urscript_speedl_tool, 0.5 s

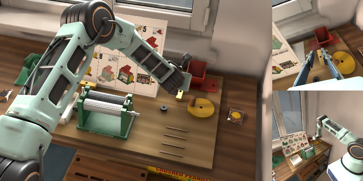R 170 847 922, 24 68 69, 94 0 -33, 30. Base. Camera 948, 0 70 72, 100 0 0

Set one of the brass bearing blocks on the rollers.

speedl(in_tool([-0.015, 0.009, 0.015, 0.06, 0.07, -0.05]), a=5)
rq_move(200)
set_base([0.000, 0.000, 0.000])
